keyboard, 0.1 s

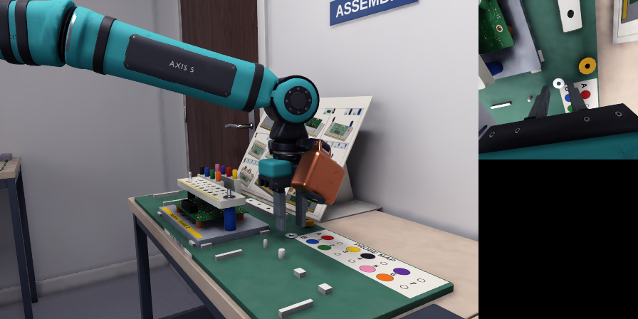R 89 227 662, 0 100 0, 89 0 46, 34. Camera 265, -1 16 99, 100 3 0

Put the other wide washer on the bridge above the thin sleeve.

> f2
